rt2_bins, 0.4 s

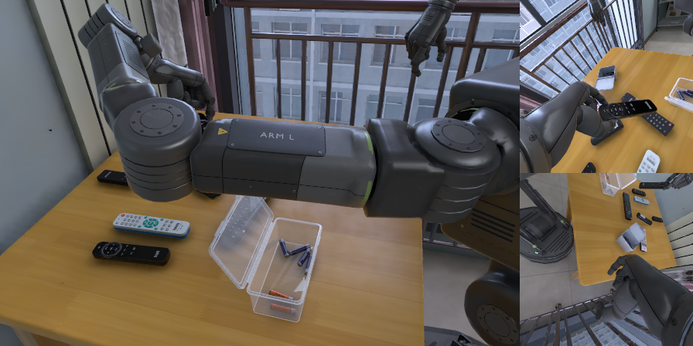R 448 -270 189, 0 -26 -97, 0 97 -26, 41, tips 15 8 117, 15 85 118, 7 44 74, -10 40 66, -21 39 59. L 507 343 207, -21 -4 -98, -18 98 -1, 17, tips 15 -28 124, 15 -74 125, 6 -45 63, -10 -43 56, -22 -42 51. Base. Camera -157 599 573, 70 -42 -58, -54 -84 -5

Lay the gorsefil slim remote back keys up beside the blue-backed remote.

0 128 129 128 128 128 128 146 128 128 128 128 128 128 128 128 128 128 128 128 128 128 128 139 181 96 119 173 200 252 128 128 128 128 128 128 128 128 128 128 128 128 128 128 128 128 128 128
